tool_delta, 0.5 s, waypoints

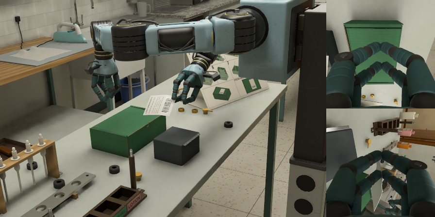R 38 458 1269, -47 51 -72, -28 -86 -43, 0, tips 19 -5 131, 19 8 131, -19 8 131, -19 -5 131. L -208 462 1335, -2 100 1, -85 -2 52, 0, tips 19 6 130, 19 -7 130, -19 -4 130, -19 9 130. Base. Camera 662, -1 36 93, 100 4 0

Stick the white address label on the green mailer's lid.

R377475466501502499501t500502499i500497498m500496498r500505498 L500500501500500500501t500498499i500504499m500504499r500496499 B500500500
